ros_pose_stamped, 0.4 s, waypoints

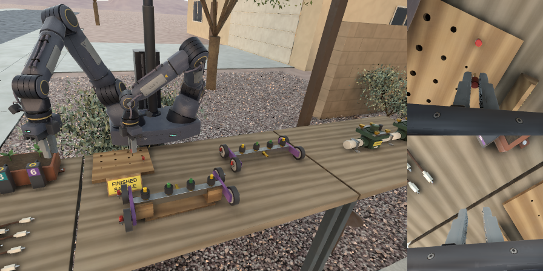R 395 -421 195, 0 0 -100, -88 48 0, 22. L 290 -149 98, 0 -1 -100, 95 31 0, 11. Base. Camera 1186 -211 641, -81 35 -47, 37 93 6
right_pose: {position: {x: 0.3949, y: -0.4214, z: 0.1948}, orientation: {x: -0.510, y: 0.860, z: 0.001, w: 0.000}}
right_gripper: {position: 0.0217}
left_pose: {position: {x: 0.2902, y: -0.1494, z: 0.0983}, orientation: {x: 0.586, y: 0.810, z: -0.002, w: 0.003}}
left_gripper: {position: 0.0107}
base: {forward: 0.0000, left: 0.0000, turn_left: 0.000}

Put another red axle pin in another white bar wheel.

right_pose: {position: {x: 0.3950, y: -0.4212, z: 0.1948}, orientation: {x: -0.510, y: 0.860, z: 0.001, w: 0.000}}
left_pose: {position: {x: 0.3816, y: -0.0569, z: 0.1598}, orientation: {x: 0.623, y: 0.782, z: 0.000, w: 0.001}}
left_gripper: {position: 0.0073}
